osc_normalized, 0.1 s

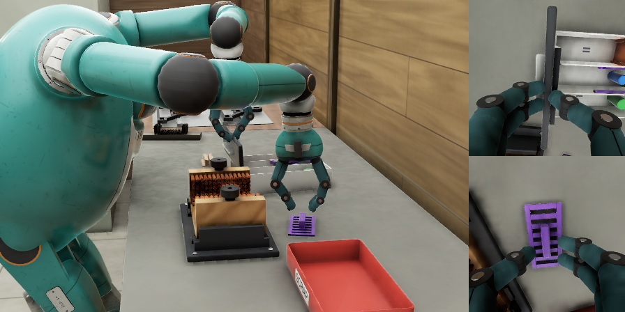R 467 -296 51, 6 -2 -100, 97 -25 7, 25, tips 0 -22 146, 12 21 147, -12 20 147. L 363 -7 126, 5 6 -100, 99 10 5, 3, tips 0 11 144, 12 -9 146, -12 -9 146. Base. Camera 198 -1494 473, 11 96 -26, 99 -12 -1

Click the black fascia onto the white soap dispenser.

[0.000, 0.000, 0.000, 0.000, 0.000, 0.000, 0.61, 0.000, 0.000, 0.000, 0.000, 0.000, 0.000, 0.000, 0.000, 0.000, -0.001, -0.007, -0.002, 0.000, 0.015, -0.001, 1.00, 0.000, 0.000, 0.000, 0.000, 0.000, 0.000, 0.000, 0.000, 0.000, 0.000, 0.000, 0.000]
